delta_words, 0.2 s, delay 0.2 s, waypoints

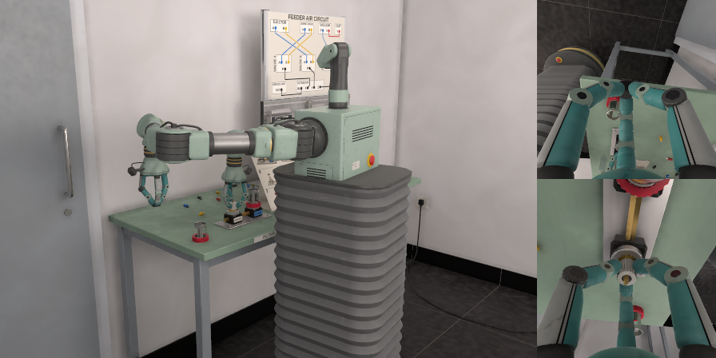R -136 550 1893, -4 100 0, 40 2 -92, 18, tips 0 -16 146, 14 9 146, -16 9 146. L -367 457 1608, 0 100 0, -99 0 10, 7, tips 0 11 146, 10 -6 145, -10 -6 145. Base. Camera 632, 0 23 97, 100 0 0

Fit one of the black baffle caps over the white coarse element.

R down 1 tipaway 0 open 12t500493500i505503500m495504500 L right 0 open 18t500477486i468518472m531517474 B500500500
